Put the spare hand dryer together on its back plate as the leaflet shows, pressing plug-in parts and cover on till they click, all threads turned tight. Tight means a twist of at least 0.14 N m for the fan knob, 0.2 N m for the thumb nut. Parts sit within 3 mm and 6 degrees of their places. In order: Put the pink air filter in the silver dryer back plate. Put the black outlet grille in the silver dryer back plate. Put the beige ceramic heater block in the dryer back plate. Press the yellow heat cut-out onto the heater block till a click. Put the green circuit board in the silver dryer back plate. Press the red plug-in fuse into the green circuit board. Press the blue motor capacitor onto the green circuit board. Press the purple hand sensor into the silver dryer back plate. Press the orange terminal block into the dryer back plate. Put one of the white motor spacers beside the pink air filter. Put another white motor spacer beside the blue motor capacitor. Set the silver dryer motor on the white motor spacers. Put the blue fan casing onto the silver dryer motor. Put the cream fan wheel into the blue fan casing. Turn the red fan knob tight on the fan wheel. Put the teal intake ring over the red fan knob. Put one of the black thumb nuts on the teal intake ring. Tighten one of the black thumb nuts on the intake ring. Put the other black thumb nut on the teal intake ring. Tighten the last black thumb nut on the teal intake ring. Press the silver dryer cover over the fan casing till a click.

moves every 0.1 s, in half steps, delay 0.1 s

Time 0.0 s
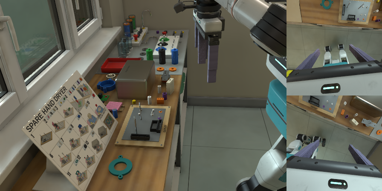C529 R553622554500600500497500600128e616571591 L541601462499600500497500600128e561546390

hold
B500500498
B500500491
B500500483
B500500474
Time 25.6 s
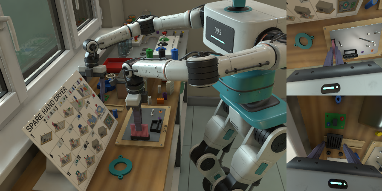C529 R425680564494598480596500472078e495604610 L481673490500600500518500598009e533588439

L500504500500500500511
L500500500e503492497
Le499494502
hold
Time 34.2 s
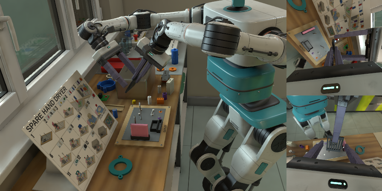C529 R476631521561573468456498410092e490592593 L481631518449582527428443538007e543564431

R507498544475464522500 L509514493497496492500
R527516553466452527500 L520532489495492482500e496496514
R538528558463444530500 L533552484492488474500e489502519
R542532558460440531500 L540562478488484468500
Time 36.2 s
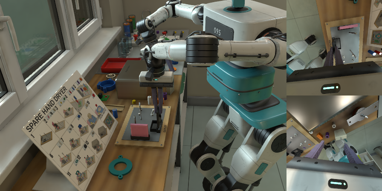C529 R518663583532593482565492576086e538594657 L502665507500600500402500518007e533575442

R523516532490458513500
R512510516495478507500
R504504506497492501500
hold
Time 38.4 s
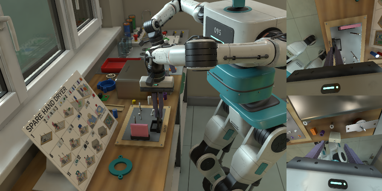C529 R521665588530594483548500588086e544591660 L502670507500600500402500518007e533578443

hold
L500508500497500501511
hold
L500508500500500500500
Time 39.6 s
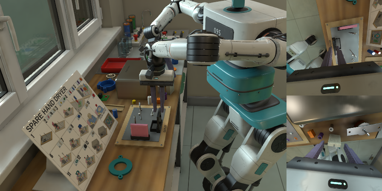C529 R521674588531594484547500588086e542593659 L503660505499600500402499522018e535572441

R500514500 L517462440500532500500
L524474419499546497500
L527480409499552497500
L527480407500552500500e560500423
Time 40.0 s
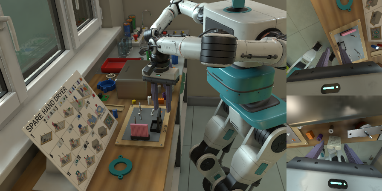C529 R521676588531594484546500589067e541593659 L507653489500600500414500551040e544570425

L528480405500552500500e567498427
L528480405498554499500e568502434
L528480405498554499500e573508438
L526480405499554497500e574510445
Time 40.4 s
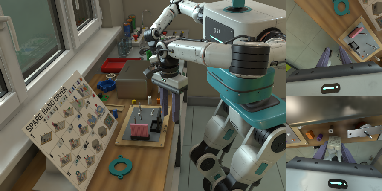C529 R521676588531594484546500589055e541593659 L513649468499600500441499581040e560571410

L526480405499554497500e576512450
L527480407498552499500
L527480409498552499500
L523482416498548499500
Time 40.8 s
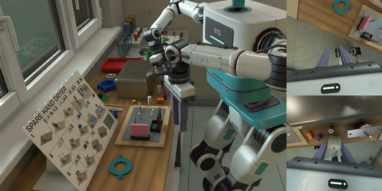C529 R521676588531594484546500589055e541593659 L519644448500600500477500597040e578575400

L518486438498536499500
L511492461498522499500
L504496482498512499500
hold
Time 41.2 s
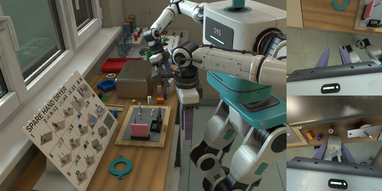C529 R521676588531594484546500589055e541593659 L522642438500600500496500600040e585577397

hold
R501490498 L500500500
R499478497
R497462488
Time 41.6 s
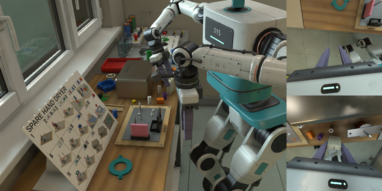C529 R521674588530594484546500589055e541593659 L522642438500600499497501600040e585577397

R492450473500496500500
R484450447500494500500
R476456424500492500500e416542457
R474464410500490500500
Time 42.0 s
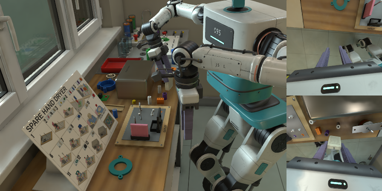C529 R518663577531594486543500590055e530599654 L522642438500600499496501600040e585577397

R471470407500490500500
R472474405498490499500
R472476405498490499500
R472476405500490500500
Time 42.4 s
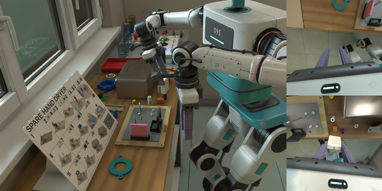C529 R512657556533594488535499594055e509607635 L522642438500600499496501600040e585577397

R472474405499492502500
R472474405497492501500e445496402
R472474405497490501500e453488403
R472474405499490502500
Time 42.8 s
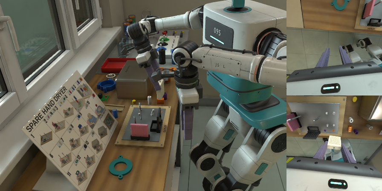C529 R505651535533594491528499596055e496607613 L522642438500600499496501600040e585577397

R472476405499490502500e467472401
R473478407497490501500e475462406
R473482412497490501500e485466410
R478498429e494486430
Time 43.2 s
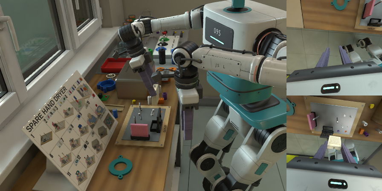C529 R499647515534594494520499598055e491600591 L522642438500600499496501600040e585577397

R485514450499496502500
R491532476
R497546492
R500552500498500499500
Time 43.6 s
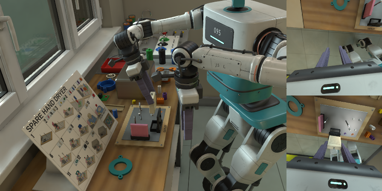C529 R497653508533594494519499598055e491602584 L522642438500600499496501600040e585577397

R499550502
R499548502
R500544500
R500532500
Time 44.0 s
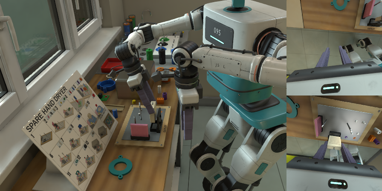C529 R497663508534594494518500598055e492607585 L522642438500600499496501600040e585577397

R500520500
R500510500
hold
hold
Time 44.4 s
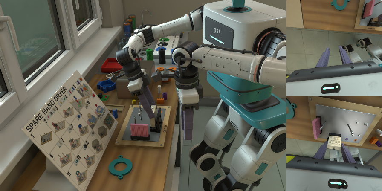C529 R497667508534594494519500598055e492609585 L522642438500600499496501600040e585577397

hold
R500502500
R502506501
R502512501
R501516498
R501518498
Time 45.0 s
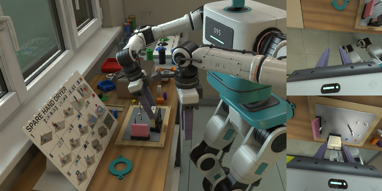C529 R497668508534594494519500598055e492610585 L522642438500600499496501600040e585577397

R500518500
R499514502
R500510500
hold
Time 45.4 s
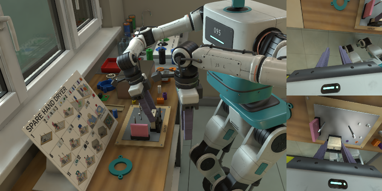C529 R497672508534594494518500598055e493611585 L522642438500600499496501600040e585577397

R500502500
hold
hold
R500502500500500500511
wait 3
